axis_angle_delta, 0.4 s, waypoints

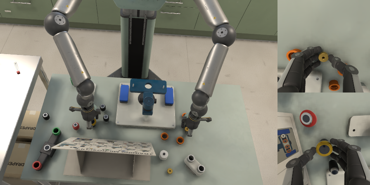R 617 -208 45, 0 0 -100, -100 -1 0, 42, tips 0 -29 145, 23 26 147, 0 31 147, -23 25 147. L 615 307 18, 0 -1 -100, 100 0 0, 23, tips 0 20 144, 23 -15 146, 0 -20 147, -23 -16 146. Base. Camera 1149 10 1182, -54 2 -84, -4 100 5

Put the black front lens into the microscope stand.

right position: 0.0 0.0 0.0; gripper: 2.5; thumb: 0.0 1.9 -0.7; index: 0.0 -0.7 -0.2; middle: 0.0 -1.5 -0.3; ring: 0.0 -0.7 -0.2
left position: 0.0 0.0 0.0; gripper: 0.8; thumb: 0.0 -0.4 -0.1; index: 0.0 0.0 0.0; middle: 0.0 0.7 -0.2; ring: 0.0 0.0 0.0
base: 0.0 0.0 0.0
